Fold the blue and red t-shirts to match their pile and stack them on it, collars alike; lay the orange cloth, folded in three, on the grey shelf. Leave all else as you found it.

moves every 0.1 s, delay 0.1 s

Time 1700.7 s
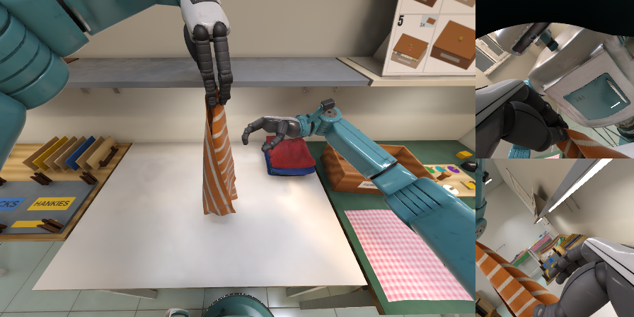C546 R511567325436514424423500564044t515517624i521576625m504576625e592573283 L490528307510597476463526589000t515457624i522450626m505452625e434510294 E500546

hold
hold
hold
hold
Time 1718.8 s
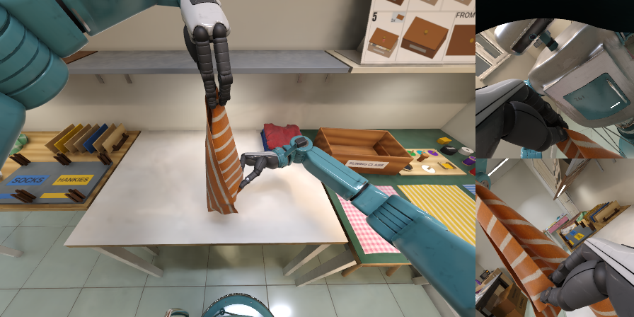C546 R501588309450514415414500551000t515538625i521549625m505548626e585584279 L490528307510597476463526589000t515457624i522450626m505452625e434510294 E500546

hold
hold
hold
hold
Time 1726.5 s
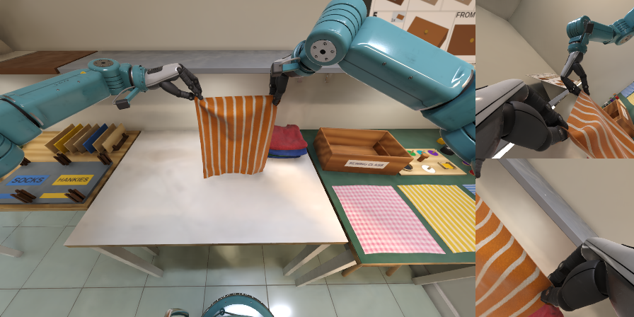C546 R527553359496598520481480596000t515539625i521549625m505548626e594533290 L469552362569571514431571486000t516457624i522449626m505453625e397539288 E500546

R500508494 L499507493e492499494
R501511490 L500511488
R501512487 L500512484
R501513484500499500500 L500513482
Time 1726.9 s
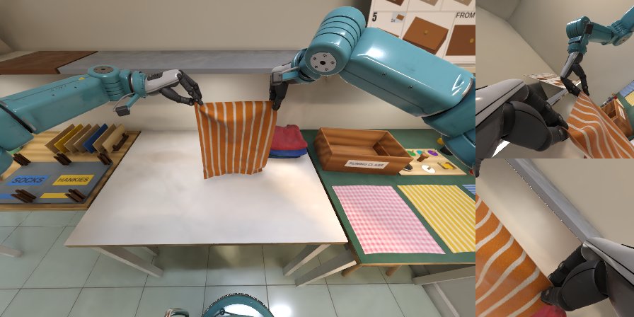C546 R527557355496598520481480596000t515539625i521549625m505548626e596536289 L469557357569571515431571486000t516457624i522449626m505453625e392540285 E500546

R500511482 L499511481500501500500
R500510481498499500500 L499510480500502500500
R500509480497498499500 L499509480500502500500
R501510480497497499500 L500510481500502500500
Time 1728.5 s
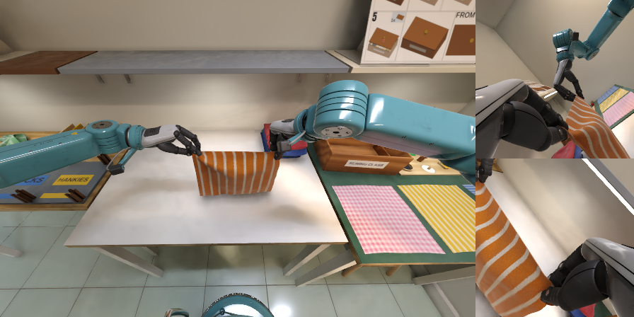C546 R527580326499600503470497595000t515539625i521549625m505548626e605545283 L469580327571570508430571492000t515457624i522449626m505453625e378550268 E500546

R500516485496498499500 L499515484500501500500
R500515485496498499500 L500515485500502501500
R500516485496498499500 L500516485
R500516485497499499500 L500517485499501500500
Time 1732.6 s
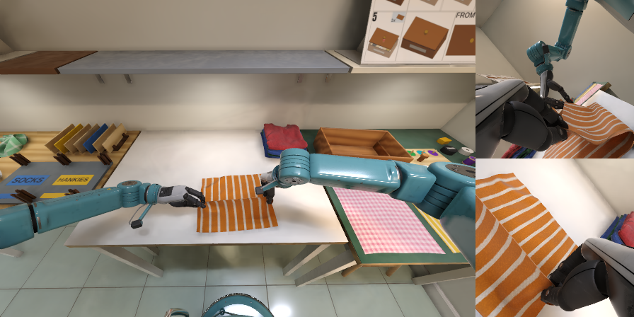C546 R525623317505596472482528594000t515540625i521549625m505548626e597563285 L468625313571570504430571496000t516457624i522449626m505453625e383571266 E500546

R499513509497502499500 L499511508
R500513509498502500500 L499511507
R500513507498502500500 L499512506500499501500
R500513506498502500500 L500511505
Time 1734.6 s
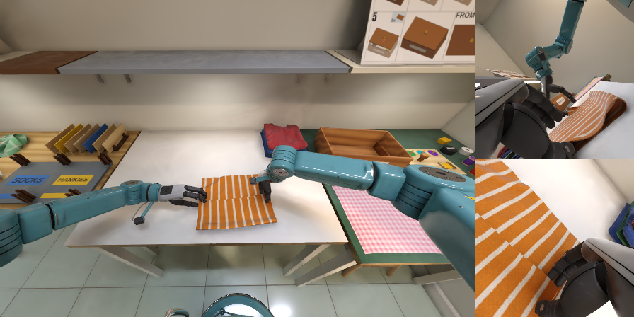C546 R525632326504594466488534593032t515523624i521570625m504570625e591566287 L463631319570571505429570495032t515477624i521430625m504430625e386573268 E500546

R500498507 L491497501
R499497507 L490497501
R500496507 L490497502
R500495506501500500500 L494495502500497501500
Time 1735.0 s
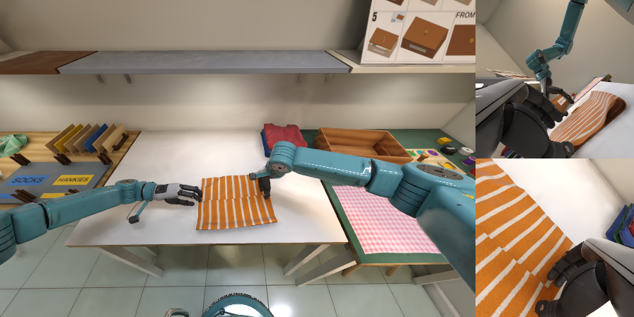C546 R525630329504594466488534593032t515523624i521570625m504570625e590566287 L459629319570571505429570495032t515476624i521430625m504430625e385572267 E500546

R500495505502500500500 L497493503500493504500
R500494505503500500500 L497489504500490506500
R500492507504500500500 L497487505499487507500
R499492507504500501500e501493502 L498487505499486508500
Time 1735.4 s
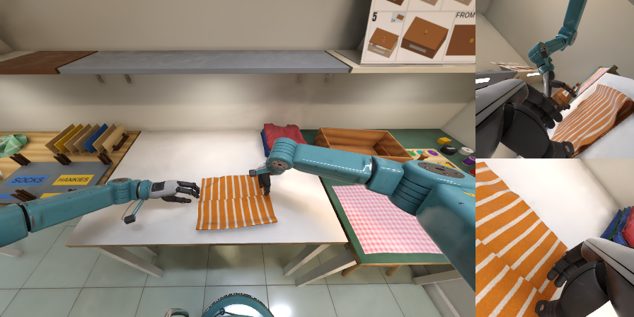C546 R525628332504595470488530595032t515523624i521570625m504570625e590565288 L457625321563576514425565484032t515476624i521430625m504430625e379567262 E500546

R499493507504500501500 L498488505498485508500
R500494507504500501500 L499490507497485507500
R500495508504500501500 L500493507496486507500
R499496508504500500500 L501494508495486507500
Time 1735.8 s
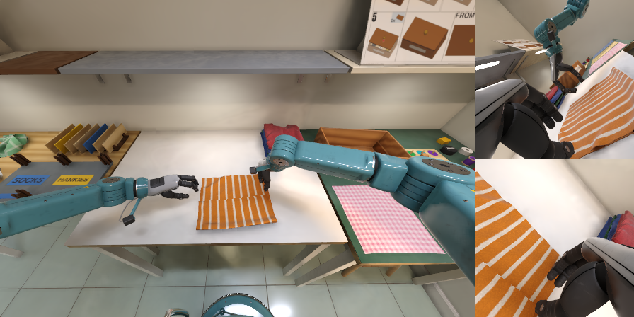C546 R525625335503597476487524596032t515523624i521570625m504570625e591563288 L457622324550584523424555465032t515476624i521430625m504430625e374561259 E500546

R499496507504500500500 L502495508494486507500
R499497507504500500500 L503496509494486506500
R500497507503500501500 L505496509495485506500
R500498507503500501500 L505497509495485506500
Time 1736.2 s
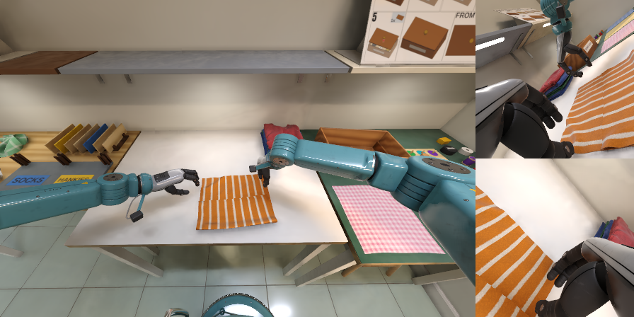C546 R524624339503598481487519597032t515523624i521570625m504570625e590562288 L457620328536590524429544445032t515476624i521430625m504430625e375554263 E500546

R500498507503500500500 L505497509494485506500
R500498506503500500500 L505498509494485505500
R499498506503500501500 L506498509495486505500
R500499507504500501500 L506498510495486506500
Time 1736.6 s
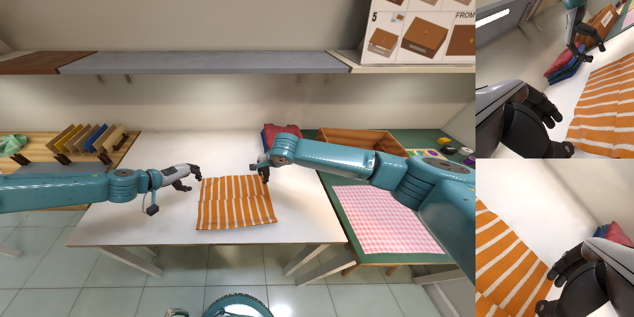C546 R524623342502599485487515598032t515523624i521570625m504570625e590562289 L459619332524594523440533427032t515476624i521430625m504430625e379547271 E500546

R500499507504500500500 L507498510495485506500
R500499507503500500500 L507499510495485506500
R499500507503500501500 L507500510494485506500
R499500507504500501500 L506500511494485505500
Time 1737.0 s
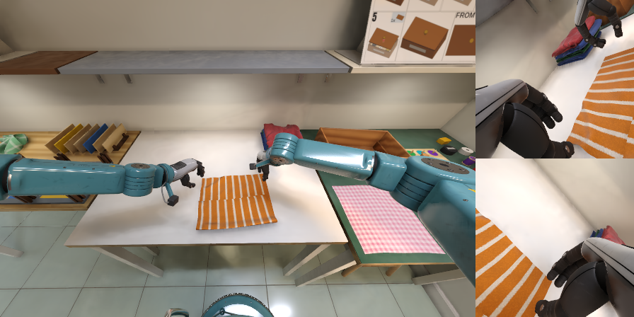C546 R524622345501600490487510599032t515523624i521570625m504570625e590563289 L462619336511598519456522413032t515476624i521430625m504430625e386543280 E500546

R499501507504500500500 L506502512494485504500
R499502507503500500500 L507504512493485503500
R499503507503500501500 L507507511492486503500
R499503507504500501500 L507508511492486502500e525497517
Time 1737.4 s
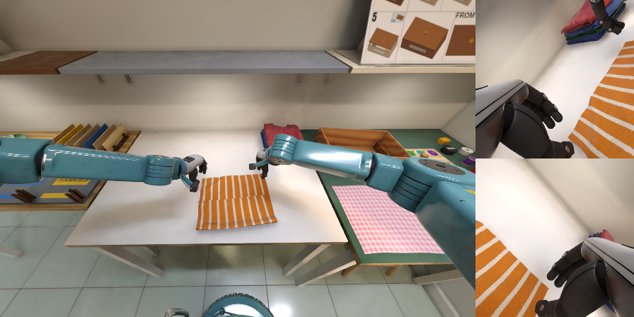C546 R524623348501600495487505599032t515523624i521570625m504570625e589564288 L464621341502599510475510404032t515476624i521430625m504430625e396542287 E500546

R499503507 L506509511492486501500
R499502505502500500500 L505507509494489501500
R499501504502500500500 L504505506496493501500
L502503503498496500500
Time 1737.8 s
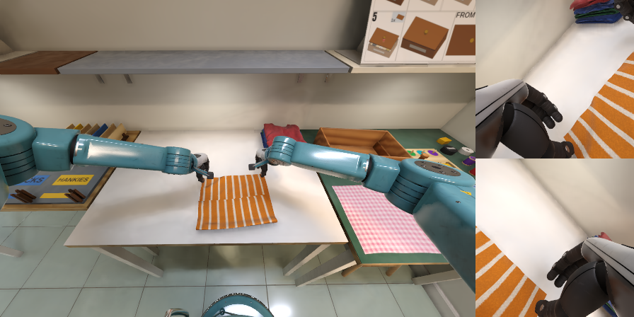C546 R523624351500600499487501599032t515523624i521570625m504570625e588565288 L466624344500600501491501400032t515476624i521430625m504430625e404542292 E500546

hold
L500500500500500500500
hold
R500501500 L500500500
R500503499 L500502500500498500500
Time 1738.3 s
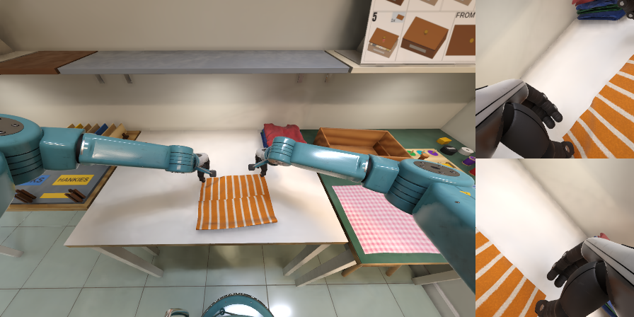C546 R523624351500600499487501599032t515523624i521570625m504570625e588565289 L466624344500600500493500400032t515476624i521430625m504430625e405542292 E500546

R500505498 L500505499500496500500
R501508497 L501509499500495500500
R502511497 L501511499500494500500
R502513497 L501512499500494500500
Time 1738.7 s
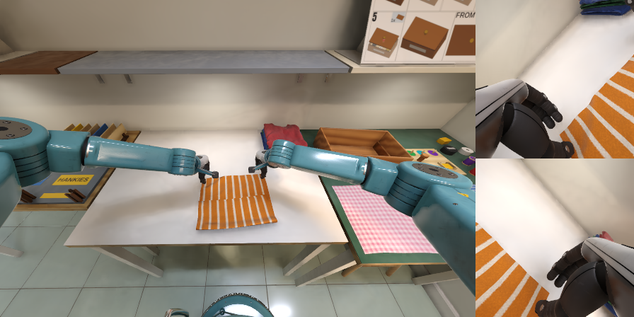C546 R524628350500600499487501599032t515523624i521570625m504570625e589567288 L466628344500600500500500400032t515476624i521430625m504430625e407545293 E500546

R501513497 L501512499500495500500
R500512498e500503499 L500513499
R499512499 L500512500
R500509500 L500510499e504503501
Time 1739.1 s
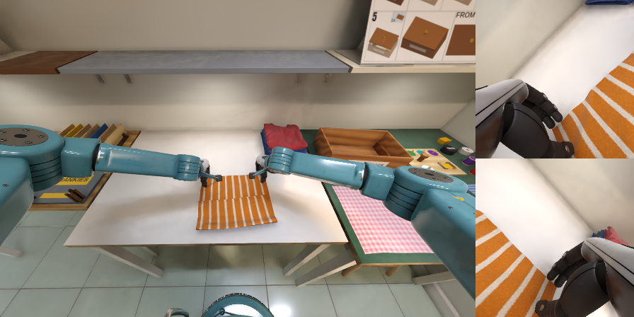C546 R524633349500600499487501599032t515523624i521570625m504570625e588568287 L467633344500600500504500400032t515476624i521430625m504430625e408549293 E500546

R500507500 L500506500
R500504500 L500504500
R500503500 L500504500
R500502501 L500502500
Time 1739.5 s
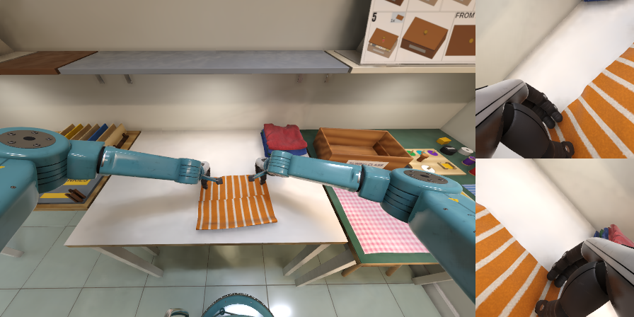C546 R524635349500600499487501599032t515523624i521570625m504570625e588570287 L467635344500600500504500400032t515476624i521430625m504430625e409550294 E500546

L500501500
hold
R500501500
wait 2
R500501498t500504500i500496500m500496500 L500500498t500495500i500504500m500504500
R501501497 L500500497
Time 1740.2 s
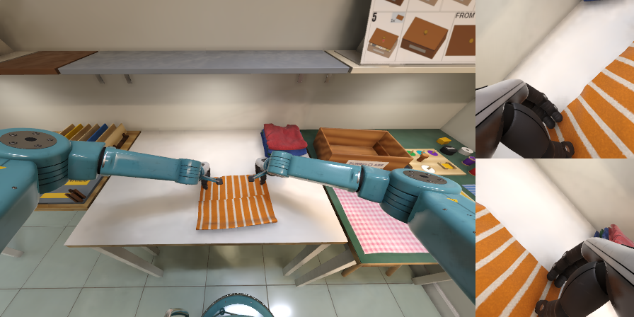C546 R524635349500600500487500599030t515524624i521569625m504569625e588570287 L467635343500600500504500400030t515476624i521431625m504430625e409550294 E500546

R501501496t500504500i500496500m500496500 L500500497i500504500m500504500
R501501496t500504500i500496500m500496500 L500501497t500496500i500504500m500504500
R501501497500500500500i500496500m500496500 L500501497t500496500i500504500m500504500
R501501497t500503500i500496500m500496500 L500500496i500504500m500504500
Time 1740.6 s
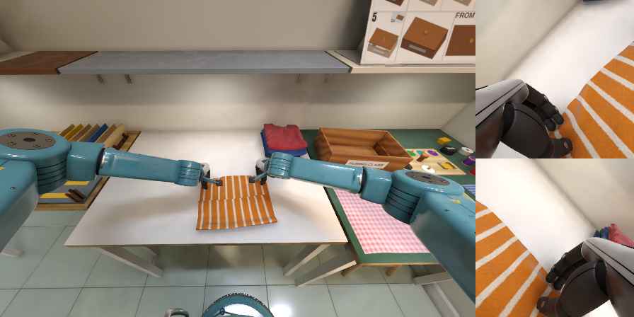C546 R524635348500600500487500599020t516529624i521564625m504564625e589570286 L467635342500600500504500400019t515470624i521436625m504436625e409550293 E500546

R500501496t500503500i500496500m500496500 L500500496t500496500i500505500m500504500
R500501496t499503500i500496500m500496500 L500500497t500496500i500505500m500504500
R500501497t500503500i500495500m500496500 L500501497t500496500i500505500m500504500
R500501497t500503500i500495500m500496500 L501501497t500496500i500505500m500504500
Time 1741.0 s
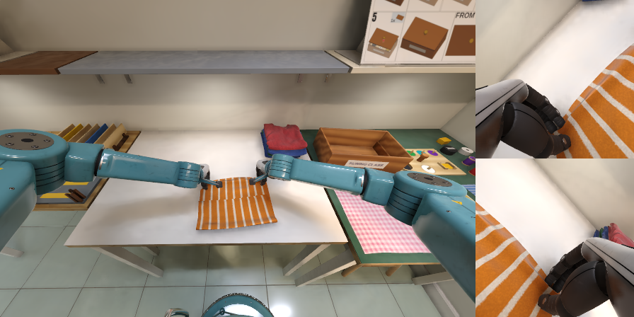C546 R524635346500600500487500599012t515532624i521560625m504559625e589570286 L467635341500600500504500400010t515466624i521441625m504441625e408550293 E500546

Rt500504500i500495500m500496500 Lt500496500i500505500m500504500
R500501499i500495500m500496500 L500500499t500496500i500505500m500504500
Rt500504500i500495500m500496500 L500500499t500496500i500506500m500504500
Rt500504500i500495500m500495500 Lt500495500i500506499m500505500
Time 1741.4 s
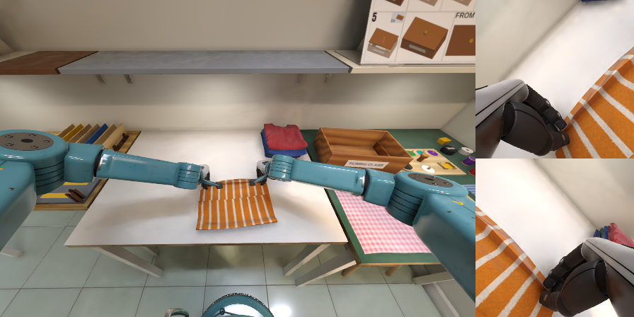C546 R524635346500600500487500599003t515536624i521554626m504554625e590570286 L467635340500600500504500400003t515463625i521446626m504445625e408550293 E500546

Rt500504500i500495499m500495500 L500501500t500494499i500507498m500505500
Rt500505500i500494499m500495500 Lt500494500i500504499m500505500
Rt500506500m500494500 Lt500497499i500502499m500506499
Rt501513496i499491497m500496498 Lt500491497i499505498m500503498
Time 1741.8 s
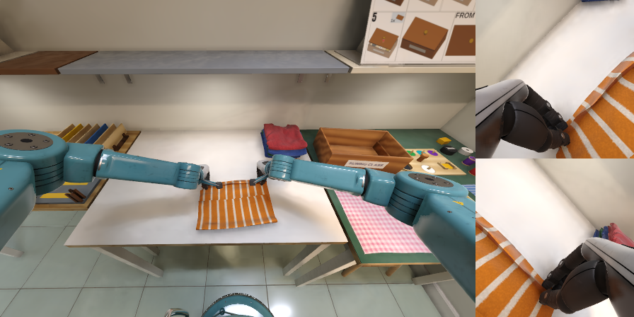C546 R524635346500600500487500599000t515536626i521552626m504551626e590570286 L467635340500600500504500400000t515463626i522447626m504448627e408550293 E500546

Rt502526490i498482493m501491495 Lt502478492i498514494m500507496
Rt504536482i497476488m501487492 Lt503466485i498519491m501510494
Rt504535483m501487493 Lt504462482i498521489m501512493
hold
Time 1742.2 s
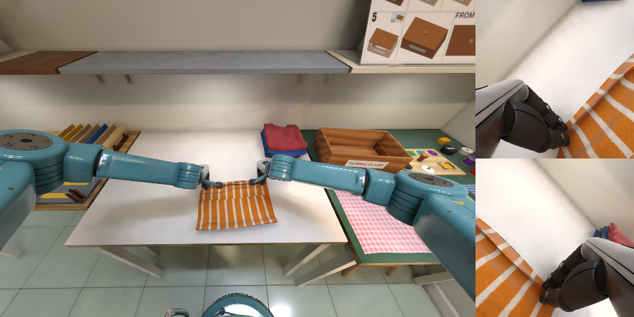C546 R524635346500600500487500599000t516537625i521551626m505550626e590570286 L467635340500600500504500400000t515462625i520449626m506449626e408550293 E500546

Lt504464483
R500500499 L500499500
R500497499 L500496499
R500493499 L500493499
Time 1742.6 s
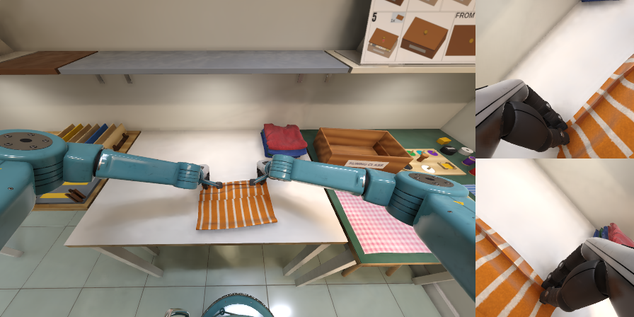C546 R524635345500600500487500599000t516537625i521551626m503549626e590570285 L467635340500600500504500400000t515462625i521449626m507449625e408550293 E500546

R500489499 L500490499
R500488498 L500489498
R500489498 L500489498
R500492498 L500491498
